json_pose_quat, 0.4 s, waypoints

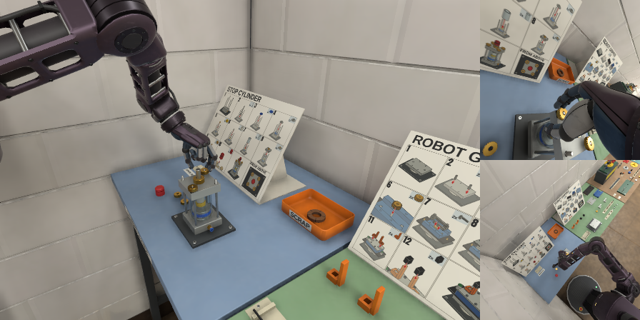R 520 -76 996, -5 -7 -100, 79 -61 1, 33, tips 17 19 104, 20 60 105, 7 69 107, -9 34 56, -18 33 50. Base. Camera 274 -691 1328, 47 77 -44, 85 -52 -1
{"arm": {"position": [0.520, -0.076, 0.996], "rotation": [0.022, 0.897, 0.440, -0.037], "gripper": 0.033, "thumb": [0.017, 0.019, 0.104], "index": [0.020, 0.060, 0.105], "middle": [0.007, 0.069, 0.107], "ring": [-0.009, 0.034, 0.056], "little": [-0.018, 0.033, 0.050]}, "base": [0.000, 0.000, 0.000]}

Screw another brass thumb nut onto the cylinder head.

{"arm": {"position": [0.524, -0.114, 0.998], "rotation": [0.020, 0.897, 0.441, -0.039], "gripper": 0.026, "thumb": [0.013, 0.019, 0.104], "index": [0.019, 0.059, 0.105], "middle": [0.005, 0.055, 0.103], "ring": [-0.009, 0.034, 0.055], "little": [-0.018, 0.033, 0.048]}}
